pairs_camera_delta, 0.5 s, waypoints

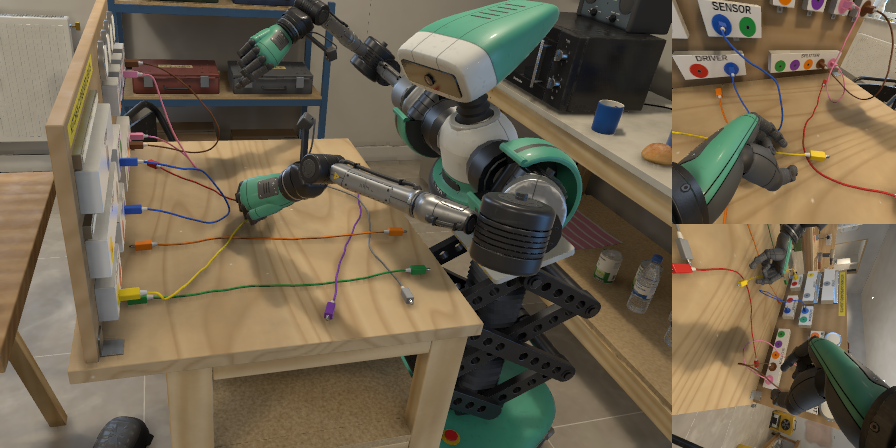R -204 -315 1294, -76 52 39, -11 49 -86, 18, tips 15 24 124, 15 70 125, 6 43 74, -10 40 66, -21 39 59. L -147 -38 1135, -12 30 95, 99 -7 14, 18, tips 15 -24 124, 15 -70 125, 7 -44 74, -10 -40 66, -22 -39 59. Base. Camera 569, 9 -86 -50

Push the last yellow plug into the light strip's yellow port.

R: position x=+0 y=+0 z=+0 grip=+1 thumb thumb_x=+0 thumb_y=+0 thumb_z=+0 index index_x=-1 index_y=+0 index_z=+0 middle middle_x=+0 middle_y=+0 middle_z=+0 ring ring_x=+0 ring_y=+0 ring_z=+0 little little_x=+0 little_y=+1 little_z=-1 | L: position x=+7 y=-40 z=+43 rotation rx=-1.5 ry=+15.3 rz=+13.2 grip=+1 thumb thumb_x=+0 thumb_y=+0 thumb_z=+0 index index_x=+0 index_y=+0 index_z=+0 middle middle_x=+0 middle_y=+0 middle_z=+0 ring ring_x=+0 ring_y=+0 ring_z=+0 little little_x=+0 little_y=+0 little_z=+0 | base forward=+0 left=+0 turn_left=+0.0
